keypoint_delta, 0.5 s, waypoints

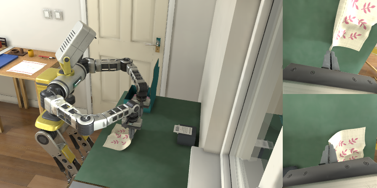R -9 1012 1224, 0 100 0, -97 0 23, 2. L 42 1013 1447, -1 100 0, -97 0 22, 2. Base. Camera 1124, 2 51 86, 100 -5 0

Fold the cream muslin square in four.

R528527494496501500504501498 L527528494505501498497501500 B500500500
